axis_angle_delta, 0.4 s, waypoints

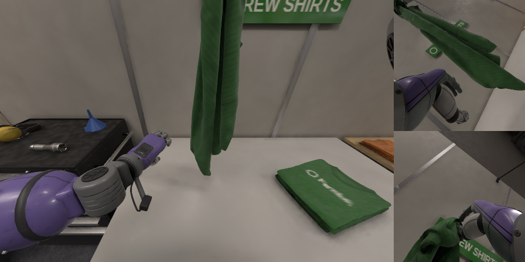R 566 -76 1622, 85 0 -53, 53 1 85, 0, tips 18 55 120, 22 71 126, 5 38 120, -12 53 122. L 505 121 1087, 71 1 -70, -63 46 -63, 45, tips 15 -17 125, 21 -77 126, 4 -77 125, -13 -77 121. Base. Head 0 32. Camera 152 0 1390, 85 0 -53, 0 -100 0

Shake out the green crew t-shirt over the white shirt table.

right position: 0.0 0.0 0.0; rotation: 0.72 -0.24 0.66 0.1; thumb: 0.1 1.9 -1.2; index: -0.1 -2.0 -0.6; middle: 0.0 0.0 0.0; ring: 0.0 0.1 0.0
left position: -0.1 -5.4 0.1; rotation: 0.91 -0.33 -0.24 15.3; gripper: 4.1; thumb: 0.0 -0.2 0.0; index: 0.0 0.1 0.0; middle: 0.0 0.2 0.0; ring: 0.0 0.1 0.0
base: 0.0 0.0 0.0
head: 0.0 0.1
